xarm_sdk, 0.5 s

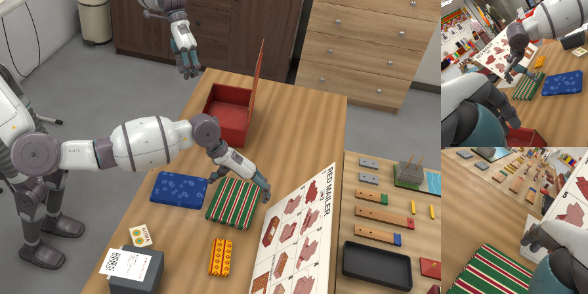R 883 -132 53, 0 0 -100, 100 -6 0, 119, tips 22 -30 142, 30 149 141, 6 149 142. L 601 196 230, 13 -12 -98, -69 70 -17, 34, tips 21 -31 153, 30 -85 154, 5 -86 154. Base. Camera 986 -1057 1050, -14 74 -66, 97 25 8
right.set_servo_cartesian([882.9, -132.1, 53.3, -179.9, 0.2, 86.5])
right.set_gripper_position(850)
right.move_thumb(21.7, -30.4, 141.6)
right.move_index(29.9, 149.1, 140.8)
right.move_middle(5.8, 149.2, 141.6)
left.set_servo_cartesian([600.6, 196.4, 230.5, -170.0, 0.5, -135.6])
left.set_gripper_position(246)
left.move_thumb(21.2, -30.7, 153.4)
left.move_index(30.1, -85.5, 154.5)
left.move_middle(5.4, -85.7, 154.1)
base.move(0.0, 0.0, 0.0)

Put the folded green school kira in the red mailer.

right.set_servo_cartesian([883.0, -132.7, 14.8, -180.0, 0.2, 86.5])
right.move_thumb(21.3, -33.5, 140.4)
right.move_index(29.9, 149.3, 140.8)
right.move_middle(5.8, 149.7, 141.6)
left.set_servo_cartesian([600.8, 196.4, 230.8, -169.9, 0.5, -135.6])
left.set_gripper_position(245)
left.move_thumb(21.3, -30.7, 152.7)
left.move_index(30.1, -85.9, 154.3)
left.move_middle(5.3, -86.5, 154.2)
base.move(0.0, 0.1, 0.0)
